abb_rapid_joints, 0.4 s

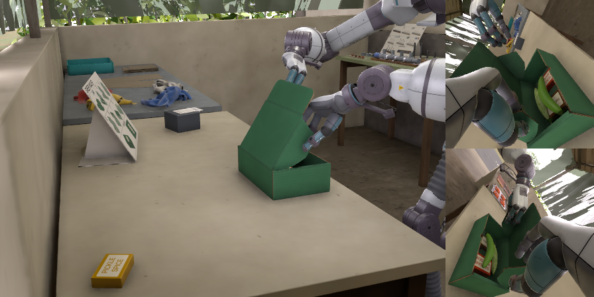R joints 52 60 -44 127 60 -39 -28, 622 -133 991, 53 14 -84, 21 93 29, 36, tips 21 29 153, 29 85 155, 6 85 154. L joints 59 54 -54 115 62 -35 -44, 686 125 926, 60 -8 -79, -9 98 -17, 0, tips 22 -38 152, 30 -55 152, 6 -59 154. Torso joints 502. Base. Camera 1290 1265 1285, -30 -91 -28, -95 32 -3
T_ROB_R: MoveAbsJ [51.7,59.5,-43.6,126.7,60.5,-38.9,-27.7], vmax, fine, tool0;
T_ROB_R: g_MoveTo 36.0;
T_ROB_R: Set_thumb [21.3,28.7,153.2];
T_ROB_R: Set_index [29.5,85.3,154.8];
T_ROB_R: Set_middle [5.7,85.0,154.3];
T_ROB_L: MoveAbsJ [58.8,54.4,-54.5,115.1,61.7,-35.2,-43.8], vmax, fine, tool0;
T_ROB_L: g_MoveTo 0.0;
T_ROB_L: Set_thumb [22.3,-37.9,152.1];
T_ROB_L: Set_index [29.7,-54.6,152.1];
T_ROB_L: Set_middle [6.4,-58.7,153.8];
Set_torso [501.6];
Set_base [0.0,0.0,0.0];

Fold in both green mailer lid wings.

T_ROB_R: MoveAbsJ [43.1,55.9,-29.7,134.7,43.7,-45.9,8.7], vmax, fine, tool0;
T_ROB_R: g_MoveTo 34.2;
T_ROB_R: Set_thumb [21.2,30.4,153.2];
T_ROB_R: Set_index [29.4,84.7,154.7];
T_ROB_R: Set_middle [5.8,84.9,154.4];
T_ROB_L: MoveAbsJ [58.8,54.3,-54.5,115.0,61.7,-35.2,-43.7], vmax, fine, tool0;
T_ROB_L: Set_thumb [24.2,-57.4,145.6];
T_ROB_L: Set_index [28.3,-42.9,146.8];
T_ROB_L: Set_middle [6.8,-52.5,150.6];
Set_base [-0.1,0.0,0.0];
